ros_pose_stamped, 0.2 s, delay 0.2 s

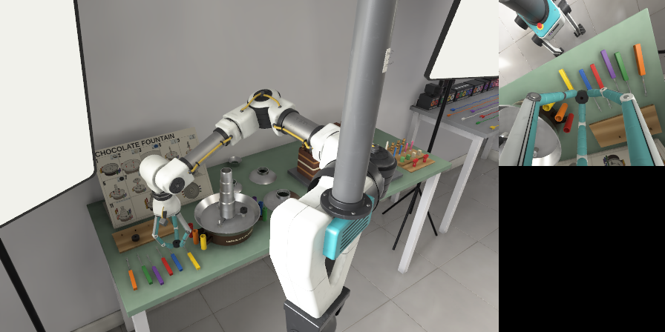R 521 8 86, -2 -10 -100, 95 32 -5, 22, tips 0 -17 199, 15 9 199, -14 9 199. Base. Camera -227 483 907, 57 -63 -52, -74 -67 1
pose: {position: {x: 0.5213, y: 0.0081, z: 0.0858}, orientation: {x: 0.583, y: 0.811, z: -0.044, w: 0.022}}
gripper: {position: 0.0218}
thumb: {thumb_x: 0.0000, thumb_y: -0.0173, thumb_z: 0.1987}
index: {index_x: 0.0152, index_y: 0.0094, index_z: 0.1988}
middle: {middle_x: -0.0142, middle_y: 0.0088, middle_z: 0.1987}
base: {forward: 0.0000, left: 0.0000, turn_left: 0.000}

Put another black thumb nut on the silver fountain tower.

pose: {position: {x: 0.5845, y: -0.0996, z: 0.1348}, orientation: {x: 0.814, y: 0.579, z: -0.045, w: 0.004}}
gripper: {position: 0.0073}
thumb: {thumb_x: 0.0000, thumb_y: -0.0077, thumb_z: 0.1962}
index: {index_x: 0.0030, index_y: 0.0020, index_z: 0.1949}
middle: {middle_x: -0.0019, middle_y: 0.0010, middle_z: 0.1945}
base: {forward: 0.0000, left: 0.0002, turn_left: 0.000}
